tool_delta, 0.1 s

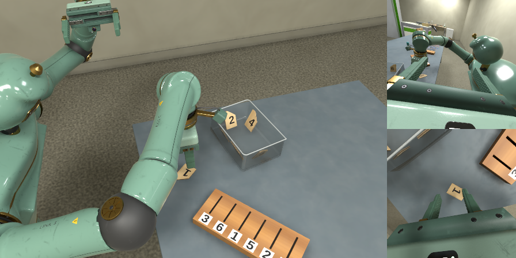R -14 656 563, 9 100 2, 17 0 -99, 50. L -248 428 754, 23 7 -97, -97 3 -23, 110. Camera 716, 0 71 71, 100 0 0

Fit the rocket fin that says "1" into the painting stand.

R496502500502513486502 L500500500
